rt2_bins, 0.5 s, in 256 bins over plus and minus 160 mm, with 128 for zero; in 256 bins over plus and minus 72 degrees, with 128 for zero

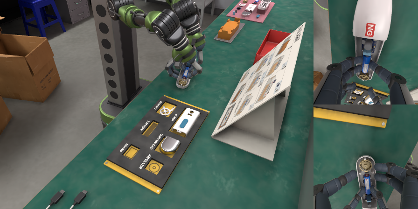R 423 -354 44, -1 10 -100, -99 -14 0, 34, tips 0 -26 129, 12 25 130, -12 25 130. L 413 -274 40, -7 -30 -95, 98 15 -12, 14, tips 0 16 145, 12 -15 146, -12 -15 146. Base. Camera 676 -1121 603, -33 68 -66, 90 43 0

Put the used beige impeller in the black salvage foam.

0 128 130 112 128 128 128 200 128 125 130 128 130 129 128 131 129 128 128 125 128 128 128 227 128 128 128 128 128 128 128 128 128 128 128 128
